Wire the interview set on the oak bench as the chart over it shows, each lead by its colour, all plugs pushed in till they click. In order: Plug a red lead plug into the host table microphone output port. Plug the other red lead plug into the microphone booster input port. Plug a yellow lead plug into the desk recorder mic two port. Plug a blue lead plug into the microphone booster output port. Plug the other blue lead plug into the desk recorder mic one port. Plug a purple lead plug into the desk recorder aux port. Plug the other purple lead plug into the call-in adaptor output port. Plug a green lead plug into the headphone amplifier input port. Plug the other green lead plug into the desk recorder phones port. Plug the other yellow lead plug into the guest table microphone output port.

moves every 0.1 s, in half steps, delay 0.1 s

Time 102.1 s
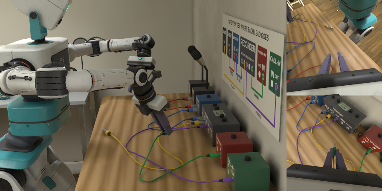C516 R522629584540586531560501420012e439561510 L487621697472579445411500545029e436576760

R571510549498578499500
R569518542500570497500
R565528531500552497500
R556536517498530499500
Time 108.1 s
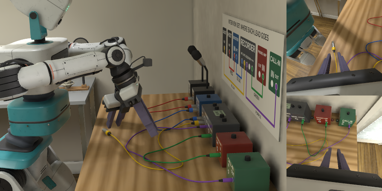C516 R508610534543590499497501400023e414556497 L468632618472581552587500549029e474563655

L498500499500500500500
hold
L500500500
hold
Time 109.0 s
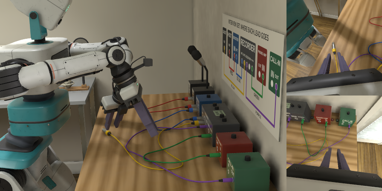C516 R508610534542591499497500400023e414556497 L465636622472581551587500549029e476563660

L481538533
L486534524
L493520512
hold
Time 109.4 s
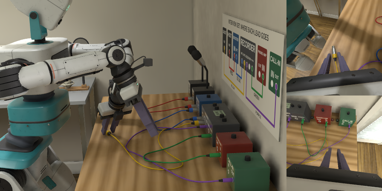C516 R508610534542591499497500400023e414556497 L461644629472581551587500549029e478567666

L500500500
hold
L500500500500502500471
hold
hold
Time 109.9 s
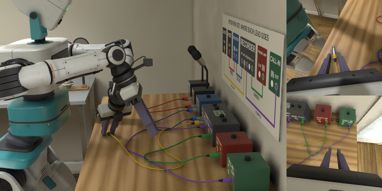C516 R508610534542591499497500400023e414556497 L460645630472581552588500548029e478567667

hold
hold
hold
L500496500
L503472505
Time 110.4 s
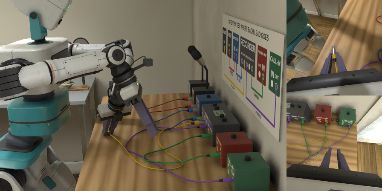C516 R508610534542591499497500400023e414556497 L460645630472581552588500548019e478567666

L507448513500496500500
L515440530500480500500
L521444547502462501500
L530462562500444503500e512474604
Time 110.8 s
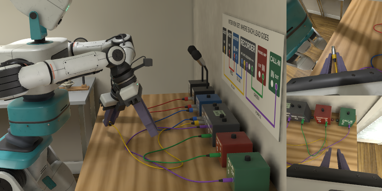C516 R508610534542591499497500400023e414556497 L463634634467581548582499557019e480562672

L533482567500430503500
L535492572502422501500
L538494571502420501500
L541494571500422500500e472496628
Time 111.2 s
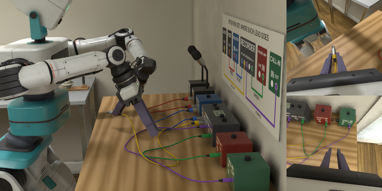C516 R508610534542591499497500400023e414556497 L470630649446581524541500591019e481559698

L542494569501422498500e462494618
L545494569503422500500e452502615
L546494570502422501500e445508607
L549496570500424500500e437504598
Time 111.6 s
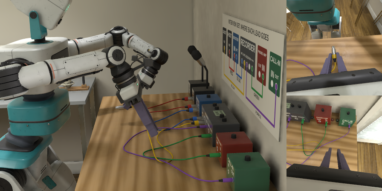C516 R508610534542591499497500400023e414556497 L479629665442581489482500598019e472559725

R500500500 L552496570501424498500e432504589
L553496571501422498500e428506581
L552498572500422500500
L554500574500422500500
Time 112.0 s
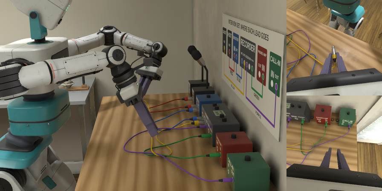C516 R508610534542591499497500400023e414556497 L491628681459581459429500571019e458560745

L557500576500422500500
L558500577501422498500
L557500579501422498500
L558502582500422500500
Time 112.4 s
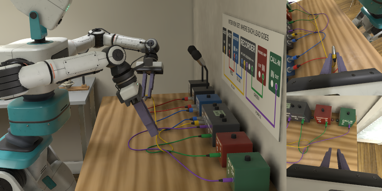C516 R508610534542591499497500400023e414556497 L503628698489581442402500519019e441564758

L559504583500422500500
L559504586503420500500
L558504587503420500500
L557504589501420498500
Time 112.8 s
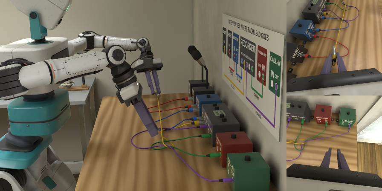C516 R508610534542591499497500400023e414556497 L516629716524581447409500459019e427568764

L556506591500422500500
L553508594500422500500
L552508595501420498500
L550506594501420498500
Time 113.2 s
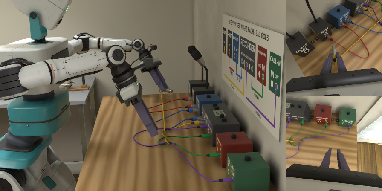C516 R508610534542591499497500400023e414556497 L528630737549581469447500415019e420570766

L548506590501424498500
L548516572500440500500
Re502500501 L547526550500458500500e547482486
L544534528503476500500
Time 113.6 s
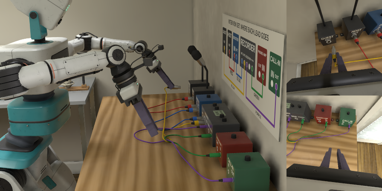C516 R508610534542591499497500400023e414556497 L538633754558581496494499400019e423570765

L538530510
L520526501
L507510501
hold
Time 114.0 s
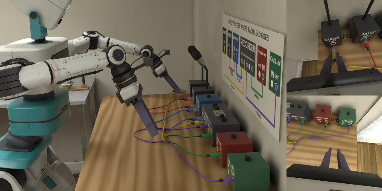C516 R508610534542591499497500400023e414556497 L545639756559581501501501400019e432567762

hold
hold
L511498499498498499500
L521496496500496497500
L520498498
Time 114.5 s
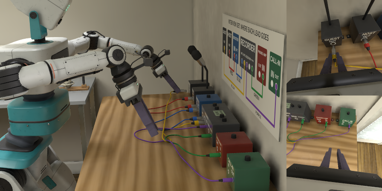C516 R508610534542591499497500400023e414556497 L546639756559581501502500400019e433567762

L516500500
L514500501
L517500501
L521498499
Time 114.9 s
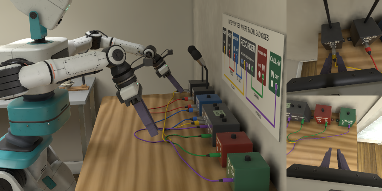C516 R508610534542591499497500400023e414556497 L549639756559580502503500400019e436567760

L524498499
L526498500
L528498500
L526498500
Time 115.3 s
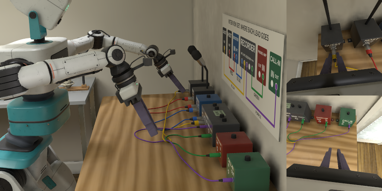C516 R507610534543590499497500400023e414556497 L552639756558581502503500400019e440566758

L518496499499498494500
L512496502
L504496501
L500496500
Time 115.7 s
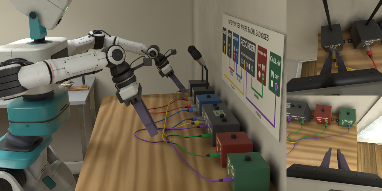C516 R508610534542591499497500400023e414556497 L552639756558581502503500400019e440566758

L498496499
hold
hold
L500496500500500500521
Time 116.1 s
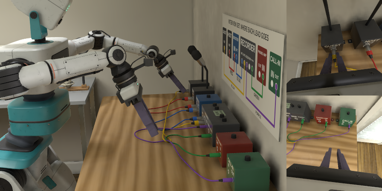C516 R508610534542591499497500400023e414556497 L552639756559580502504500400019e439566759

hold
hold
hold
hold
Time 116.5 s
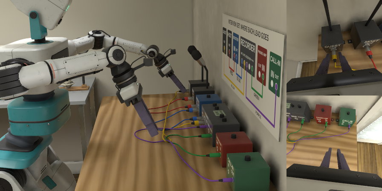C516 R508610534542591499497500400023e414556497 L552638756559580502504500400040e440566759

hold
L496500499
L484482500
L472464500
L460450499
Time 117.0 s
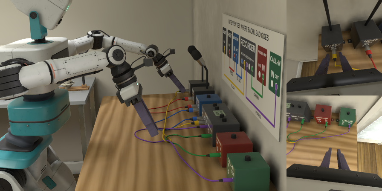C516 R508610534542591499497500400023e414556497 L551637756559580503504500400040e437566760

L450442498
L439436500
L429432499
L424432498
